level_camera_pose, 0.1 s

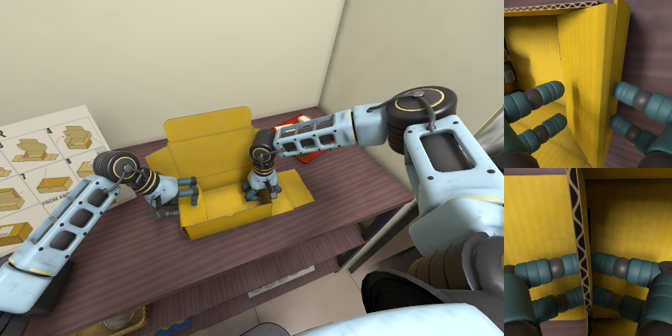R 32 574 399, 0 100 0, -95 0 -31, 0, tips 18 -6 107, 19 8 106, -19 8 107, -19 -6 107. L -181 515 331, 45 88 15, -84 47 -27, 39, tips 19 28 112, 19 -28 112, -19 -28 113, -19 29 113. Base. Camera 575, 0 74 68, 100 0 0
R508643350500600500405500469000t500500500i500500500m500500500r500500500 L455629333545588515416547473039t500500500i500500500m500500500r500500500 B500500500

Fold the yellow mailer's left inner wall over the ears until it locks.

R508646350500600500405500469000t500503500i500495499m500495499r500503499 L456635333533593512411535471039m500499500r500500501
